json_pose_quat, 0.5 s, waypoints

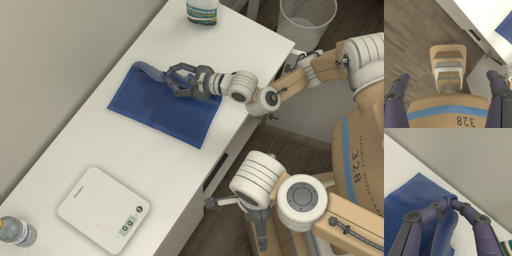R 467 -472 846, 78 -49 -39, -30 -84 46, 1, tips 0 -7 146, 0 10 148. L 362 -7 1111, -7 0 -100, 0 -100 0, 126, tips 0 75 146, 0 -74 147. Camera 490 146 1996, -5 -37 -93, -98 20 -3
{"right": {"position": [0.467, -0.472, 0.846], "rotation": [0.285, 0.834, -0.020, 0.472], "gripper": 0.001, "thumb": [0.000, -0.007, 0.146], "index": [0.000, 0.010, 0.148]}, "left": {"position": [0.362, -0.007, 1.111], "rotation": [0.001, -0.999, 0.000, 0.035], "gripper": 0.126, "thumb": [0.000, 0.075, 0.146], "index": [0.000, -0.074, 0.147]}}

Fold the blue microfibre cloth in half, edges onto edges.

{"right": {"position": [0.506, -0.418, 0.789], "rotation": [0.318, 0.848, 0.080, 0.416], "gripper": 0.000, "thumb": [0.000, 0.026, 0.123], "index": [0.000, -0.037, 0.109]}}
